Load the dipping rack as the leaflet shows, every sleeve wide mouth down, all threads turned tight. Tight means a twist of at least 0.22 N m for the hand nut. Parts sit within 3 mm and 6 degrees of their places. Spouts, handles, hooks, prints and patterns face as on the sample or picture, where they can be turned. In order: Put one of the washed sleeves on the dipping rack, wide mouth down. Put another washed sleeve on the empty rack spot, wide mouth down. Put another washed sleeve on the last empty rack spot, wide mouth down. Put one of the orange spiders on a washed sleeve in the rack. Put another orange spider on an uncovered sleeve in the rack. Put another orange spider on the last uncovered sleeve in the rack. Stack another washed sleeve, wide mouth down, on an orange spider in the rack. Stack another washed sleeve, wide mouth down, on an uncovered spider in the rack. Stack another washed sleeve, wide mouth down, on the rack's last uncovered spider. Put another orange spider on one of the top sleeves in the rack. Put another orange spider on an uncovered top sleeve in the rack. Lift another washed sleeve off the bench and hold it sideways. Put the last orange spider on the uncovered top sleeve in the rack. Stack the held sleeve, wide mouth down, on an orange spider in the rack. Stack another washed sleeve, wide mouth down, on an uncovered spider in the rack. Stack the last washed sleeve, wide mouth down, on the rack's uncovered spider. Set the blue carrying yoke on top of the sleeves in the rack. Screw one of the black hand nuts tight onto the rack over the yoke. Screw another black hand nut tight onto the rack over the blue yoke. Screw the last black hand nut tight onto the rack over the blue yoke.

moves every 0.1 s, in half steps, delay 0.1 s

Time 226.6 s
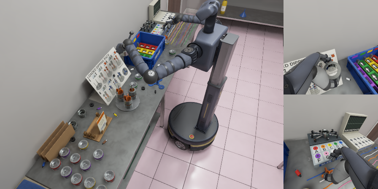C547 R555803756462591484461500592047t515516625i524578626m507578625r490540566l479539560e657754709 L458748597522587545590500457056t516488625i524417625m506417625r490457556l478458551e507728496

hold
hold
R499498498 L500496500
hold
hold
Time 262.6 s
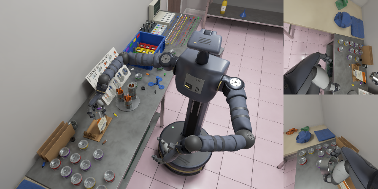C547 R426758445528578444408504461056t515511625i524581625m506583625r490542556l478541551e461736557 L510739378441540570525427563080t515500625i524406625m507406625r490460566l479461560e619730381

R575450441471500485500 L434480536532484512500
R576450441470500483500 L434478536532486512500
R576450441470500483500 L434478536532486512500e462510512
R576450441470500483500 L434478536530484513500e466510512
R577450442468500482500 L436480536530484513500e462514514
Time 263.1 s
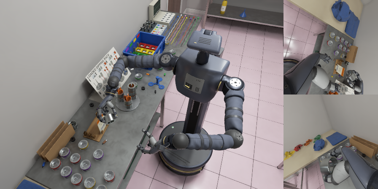C547 R447744427537556426409507459056t514511625i524581625m506583625r490542556l478541551e459740551 L491733387428512569526413542080t515500625i524406625m507406625r490460566l479461560e607733384

R578450444467500480500 L441480536530486513500e462512514
R574450446467500480500 L453484530524488508500e471512513
R569456450470502481500 L467488520517492507500e478508510
R556464461476502485500 L484494510e489506506
R539472473481500490500 L497498503503498501500
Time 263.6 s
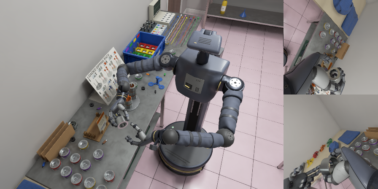C547 R466731412544525414410511458056t514511624i524581625m506583625r490542556l478541551e459749539 L478728395421491561530408526080t515500625i524406625m507406625r490460566l479461560e598736387

R521486486489500493500
hold
hold
Rt505533493l500501500
hold
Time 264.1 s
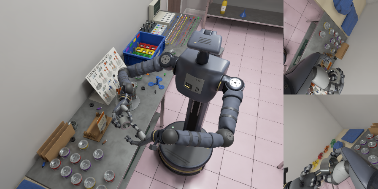C547 R470728409544518412410512457056t514511624i524581625m506583625r490542556l478541551e460753534 L477728395421491561530408525080t515500625i524406625m507406625r490460566l479461560e598737387

hold
L504498499
R503498501
L503498501
hold
hold
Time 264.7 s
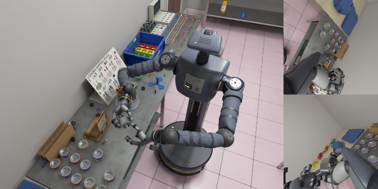C547 R470729409544518412410512457056t515511625i524581625m506583625r490543556l478542551e460753534 L478728395421491561530408525080t515500625i524406625m507406625r490460566l479461560e598736387

L494504519501498502500
L486508539503498503500t500497500i500504500m500504500
L482508549t500496500i500502500m500502500
L479504548t500486501i500507501m500507500r500500498l500499498
L483502540t500498500i500502500m500502500r500500499l500499500
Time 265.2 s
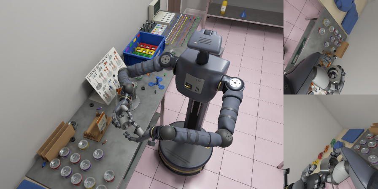C547 R470729409545518412410512457056t515511625i524581625m506583625r490543556l478542551e460753534 L475729402421489560531408524074t515497625i524408625m507408625r490460566l479461559e597738388

L489502527t500490500i500507500m500506499r500500498l500500499
L495500515t500506499i500498500m500498500r500500501l500500501
Lt500505499
Rt506533493i498482497 Lt499507499l500500501
Lt500497500i500503500m500505500
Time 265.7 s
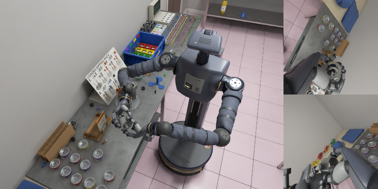C547 R470729409545518412410512457056t515511625i524581625m506583625r490543556l478542551e460753534 L472729407421489560531408524071t515496624i524410626m507410625r490460566l478460559e594738389

Lt500487500i500509499m500512500
Lt500487500i500509499m500512500
Lt500501500i500510500m500505500
Lt501489499i500502500m500505498r500500499l501500499
Rt502534492m500485497 Lt501476497i499507499m499510497r500500497l501500497
Lt502464494i499511499m499514497
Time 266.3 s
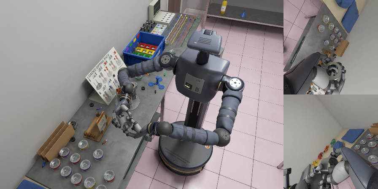C547 R470728409545518412411512457056t517511625i523581625m506582625r490543556l478542551e460753534 L472729407421489560531408524059t515492624i524418626m507418625r490460566l479461559e594738389

Lt502467494i499513499m500515497r500500497l500500497
Lt503466493i499516498m500518496r500500497l500500498
Lt503467493l501500498
Lr500500497l501499498
Rt502525496i499487499m501488498
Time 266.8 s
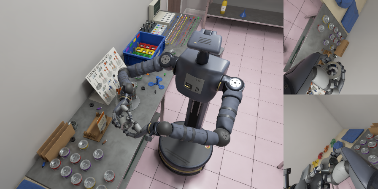C547 R470729409545518412410512457055t516512624i523582625m506583625r490543556l478542551e460753534 L472729407421489560531408524056t515489624i524417625m506417625r490460561l479460555e594738389

Rt500509500i500495500m500496500 Lr500499497l500500498
Rt500499500i500501500m500501500
Rt500498500i500502500m500502500 Ll500499498
Rt501497500i500503500m500503500
Rt501496500i500504500m500503500 Lt504467493r499499499l500499499
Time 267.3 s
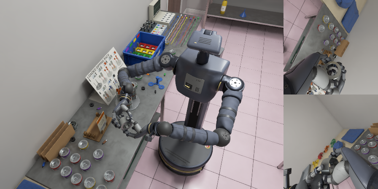C547 R470728409545518412410512457061t515509625i523584626m506586626r490543556l478542551e460753534 L472730407421489560531408524056t514489624i524417625m506417625r490459557l479459552e594738389

Rt500489500i500511500m500511500r500500503l501498503
Ri500509500m500509500r500499504l501497505
Rt499494500m501505500r500498507l500499503 Lr500499499
Ri501501500l500499505
Rr500501503
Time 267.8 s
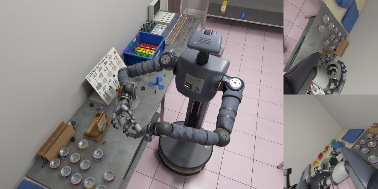C547 R470728409545518412410512457081t515498625i523594626m506595626r490541562l478540555e460753534 L472730407421489560531408524056t515488625i524417625m506417625r490458556l478459551e594738389

R501500502t500501500r500500502l501499504
Rr500500502
hold
Rr500499501
hold
R500500506 L503498497
R489502527 L512496479495500498500
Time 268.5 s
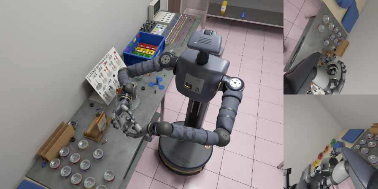C547 R470728410545518412410512457080t515499625i524594626m507595626r490540566l479539559e460753534 L472730407421489560531408524056t515488625i524417625m506417625r490458556l478459551e594738389

R477504549503500501500e497470563 L526492459488502496500
R469504562513500508500 L540490445477506495500
R466506565526502514500 L550494437468510494500
R463512562531502516500 L560498436464510494500
R457518558534502518500 L567500438463510492500e548472481
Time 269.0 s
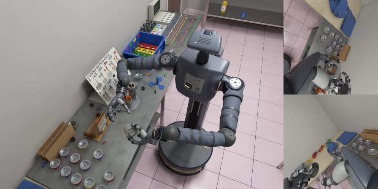C547 R462731424542532415409511459080t515499625i524594626m507595626r490540566l479539559e459744548 L481729394424505564529413540056t515488625i524417625m506417625r490458556l478459551e599735387

R450524556537502519500 L575504441463510492500e556472480
R446528556537502519500 L580504446463510492500
R443532554534504518500 L588508449463510492500
R442534553534504518500 L591510452463510492500
R438536552536504517500 L594514453466510493500
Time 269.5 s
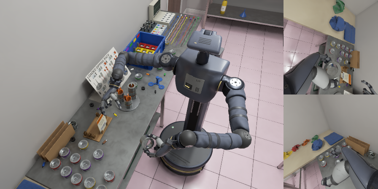C547 R448740439532563430407508465080t515499625i524594626m507595626r490540566l479539559e461735558 L503732379431533565527429565056t515488625i524417625m506417625r490458556l478459551e615730382

R438540552536504517500 L596514455466510493500
R438542552534502518500 L599516456465510491500
R438542552534502518500 L598514458463510492500e587494505
R438542552537504519500 L598516458466510493500e584492508
R437542550537504519500 L598516460466510493500
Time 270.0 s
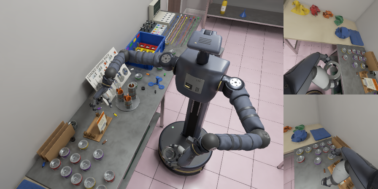C547 R430752454518587454405504469080t515499625i524594626m507595626r490540566l479539559e461732561 L529738366439557555530452583056t515489625i524417625m506417625r490458556l478459551e637729381

R441540549534504518500 L600518460465510491500
R444536546531504516500 L598516458465510491500
R457530539526502514500 L598516458466510493500
R470520528519502510500 L596516459466510493500
R486508516 L593516458465510491500
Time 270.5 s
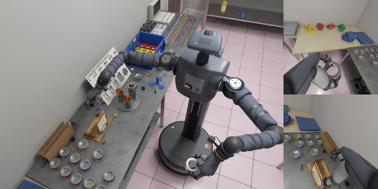C547 R415762467504598480404498472080t515499625i524594626m507595626r490540566l479539559e461733559 L556744354448577538535479591056t515489625i524417625m506417625r490458556l478459551e659729386

R498502505503500503500 L588514460466510493500
R501500502 L571508466473508495500
R501500502500500500500 L549504476482506496500t502467493i498517498r500499500
L523500487490502497500
R498500501
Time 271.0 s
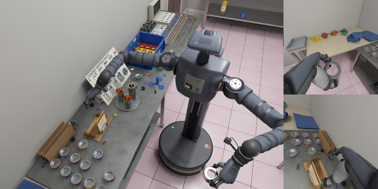C547 R414762468502598483404497472080t515499625i524594626m507595626r490540566l479539559e461733559 L575748344455587521541499591056t515489625i523417625m506418625r490457556l478459551e675729395

hold
hold
hold
hold
L501496502
L499496503
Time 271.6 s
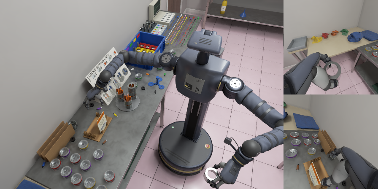C547 R414762468502598482404497473080t515499625i524594626m507595626r490540566l479539559e461733559 L575748344455587521541499591056t515489625i523417625m506418625r490457556l478459551e675729395

hold
hold
hold
B500500505
B500500519
R502500499 L503496501 B500500538
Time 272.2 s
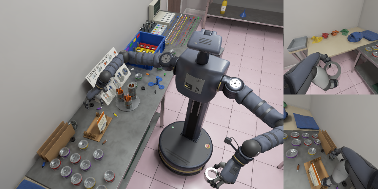C547 R414762467503598482404497472080t515499625i524594626m507595626r490540566l479539559e461733559 L576747345455587521540499591056t515489625i523417625m506418625r490457556l478459551e675729395

R503498497 L508496499 B500500553
B500500558
R504498499 B500500555
B500500544
B500500526
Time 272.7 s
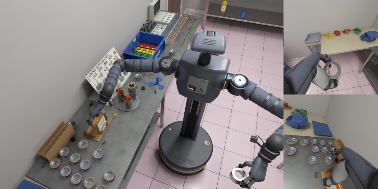C547 R427762432506598483411497454080t515499625i524594626m507595626r490540566l479539559e454734534 L609748344452587512522499598056t515489625i523417625m506418625r490457556l478459551e695729412

R495500504 L494496502 B503500508
R494500506 L492498501 B514500499
B530500498
B544500499
B551500500
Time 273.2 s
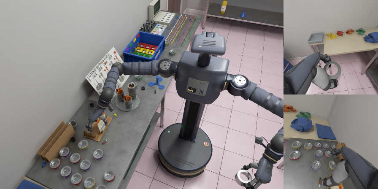C547 R425762422506598483413497452080t515499625i524594626m507595626r490540566l479539559e451733522 L610746339451587510519500598056t515489625i523417625m506418625r490457556l478459551e696729411

L499502492 B551500500
B544500500
L503490509498500501500 B530500500
B514500499
B502500491
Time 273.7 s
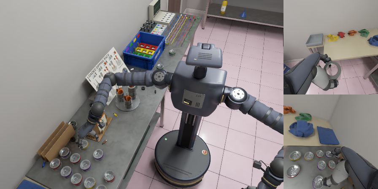C547 R416763399506598484413498451080t515499625i524594626m507595626r490540566l479539559e441733500 L600748315452587511520499598056t515489625i523417625m506418625r490457556l478459551e687729388

B499500474
L498494507 B499500456
R494502502 B500500444
B500500442
R497502503 B500500449
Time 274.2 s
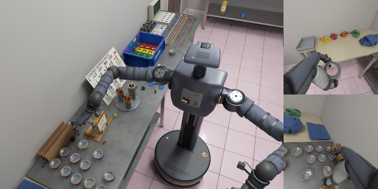C547 R405763428504598483406498466080t515499625i524594626m507595626r490540566l479539559e446733522 L574748316454587518535499594056t515489625i523417625m506418625r490457556l478459551e670729372

B500500464
R507496502 B500500483
R505498496 L508498497
R502500493
hold
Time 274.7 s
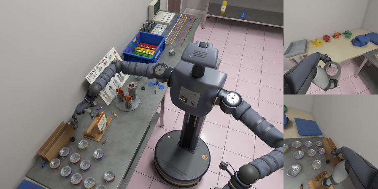C547 R402762439502598482404497472080t515499625i524594626m507595626r490540566l479539559e449733531 L564747316455587521541499591056t515489625i523417625m506418625r490457556l478459551e663729367

hold
hold
hold
hold
R487516511501508502500 L500500500
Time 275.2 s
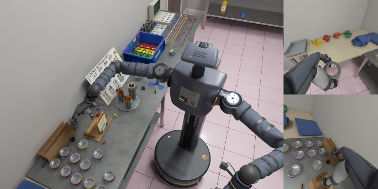C547 R402762439502598482404497472080t515499625i524594626m507595626r490540566l479539559e449733531 L564747317455587521541499591056t515489625i523417625m506418625r490457556l478459551e663729367

R469532526501518504500
R451544541501526504500
R439546550501530504500
R432544554501532502500
R429540555499534503500
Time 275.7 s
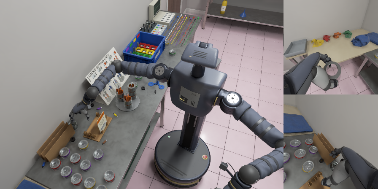C547 R391772448496599484400495492080t515499625i524594626m507595626r490540566l479539559e450734532 L563748317455587521541499591056t515489625i523417625m506418625r490457556l478459551e663729367

R427540556497534503500
R429540555497534503500
R430544553496534501500
R433548550494534500500
R441560543493534498500
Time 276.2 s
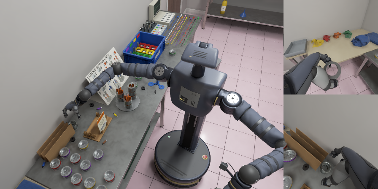C547 R371783463490598483403494524080t515499625i524594626m507595626r490540566l479539559e449737531 L563748317455587521541499591056t515489625i523417625m506418625r490457556l478459551e663729367

R453570534493534498500
R468580522492532496500e496528465
R480582516492528496500
R490568508496518499500
R497550503498508501500
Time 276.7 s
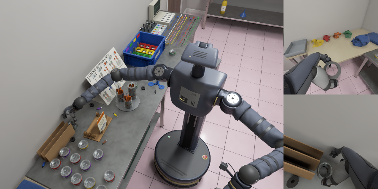C547 R361805470488597479414500551080t515499625i524594626m507595626r490540566l479539559e448746521 L563748316455587521541499591056t515489625i523417625m506418625r490457556l478459551e663729367

R501524502
hold
hold
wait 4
R498500501
hold
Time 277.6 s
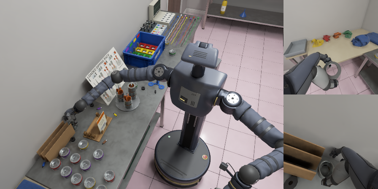C547 R361808470487597479414500552080t515499625i524594626m507595626r490540566l479539559e449748520 L563748317455587521541499591056t515489625i523417625m506418625r490457556l478459551e663729367

hold
hold
R500516500500502500500
R500534500t500503500i500497500m500497500
R502544499t500504500i500496500m500496500
R500542500t500499500i500501500m500500499
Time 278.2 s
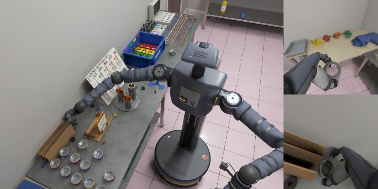C547 R360812470487597479415500552079t515500625i524594626m507594626r490540566l479539559e449750519 L563748317455587521541499591056t515489625i523417625m506418625r490457556l478459551e663729367

R500534500t500507500i500497500m500497499r500500499l500500499
R502526499t500501500i500498500m500498500r500500501l500501500
R501514502t500507500m500496500r500500499
Rt500498500i500501500m500499501r500500501l500500501
Ri500500499m500501500
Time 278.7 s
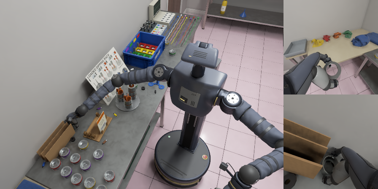C547 R360820470487597479415500552069t515505625i524590626m506590625r490540566l479539559e449753516 L563748316455587521541499591056t515489625i523417625m506418625r490457556l478459551e663729367

Rt500502500i500497500m500496500
Rt500509500i500489500m500488500
Ri500487500m500488500
Rt500498500i500498500m500500499
R500500500497500499500t500510500i499500500m500497499r500501498l501500498
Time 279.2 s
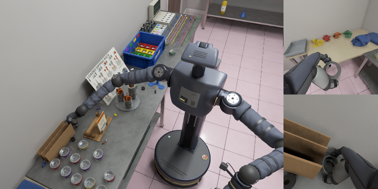C547 R360820470487597479415500552059t515507625i524581626m507582626r490540566l478539560e449753516 L563748316455587521541499591056t515489625i523417625m506418625r490457556l478459551e663729367

Rt501523498i499495500m500492498r500500497l501500497
R501498502500500500500t502532495i499488499m499486497r500500497
Rt502529495i499487499r500500497l501500497
Rt502531493i499483497m499481496r500500497
Rm500481496r500500497l501500498
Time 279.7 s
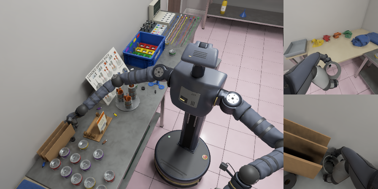C547 R360820470487597479415500552056t515511625i524582626m506583625r490540562l479539556e449753516 L563748316455587521541499591056t515489625i523417625m506418625r490457556l478459551e663729367

Rr500500497l500500498
R502494499t502532493l500500498
R502470499m500483496r500501497l500500498
R501442502500498500500
R505422509504488499500
